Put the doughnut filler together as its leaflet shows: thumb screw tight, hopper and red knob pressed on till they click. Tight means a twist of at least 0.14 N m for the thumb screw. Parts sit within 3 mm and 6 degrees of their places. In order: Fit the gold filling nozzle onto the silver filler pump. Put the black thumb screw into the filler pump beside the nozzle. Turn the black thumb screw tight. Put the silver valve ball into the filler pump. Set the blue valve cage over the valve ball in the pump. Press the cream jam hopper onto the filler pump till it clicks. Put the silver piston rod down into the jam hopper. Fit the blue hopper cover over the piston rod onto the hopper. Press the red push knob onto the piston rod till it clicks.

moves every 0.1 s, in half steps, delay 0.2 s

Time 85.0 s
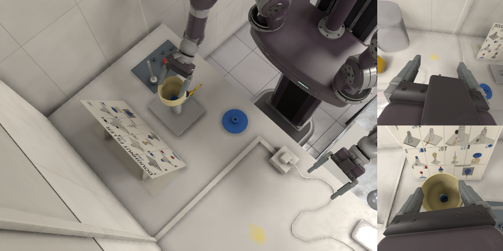C571 R462816395458567439418500557086e506712435 L587788298431552449441500581094e626690335

hold
R502504501500500500500
hold
hold
hold
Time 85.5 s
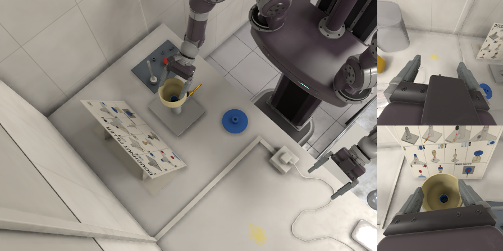C571 R462819395457566438417500556087e504715435 L587788298431552449441500581094e626690335

R500508500
R498514499
R498520499
R498524499
R497524497
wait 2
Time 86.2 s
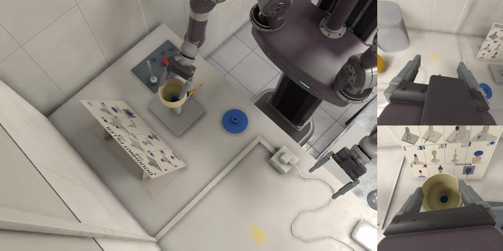C571 R462820395457566438417500556087e504716435 L588788299431552449441500581094e626690335

R498514499
R500504500
R502500501
R502496501
hold
R500494500
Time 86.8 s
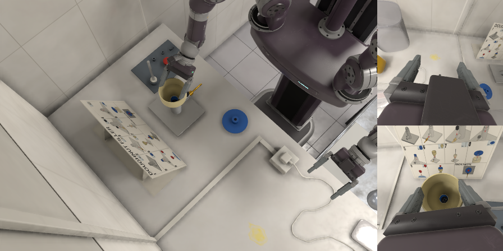C571 R462820395457566438417500556087e505715435 L587788298431552449441500581094e626690335

hold
hold
R500494500500500500490
R502494501500500500490
R503498503501500498489
hold
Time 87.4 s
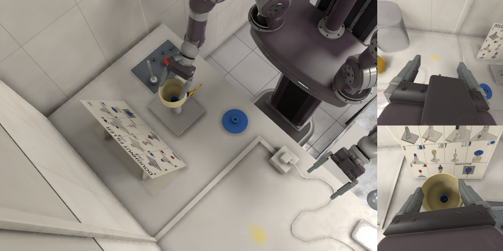C571 R462819395457566438417499556077e505715435 L587788298431552449441500581094e626690335

hold
hold
R502480501
R499462504
R492458522500506500500
R482466545498514499500
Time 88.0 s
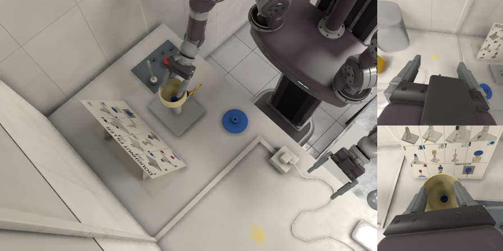C571 R462818395458567439417499556066e505713435 L587788298431552449441500581094e626690335

R471482570498522499500
R461496588499528502480
R459504597499530502500
R460510598500530500500
R460514598500528500500
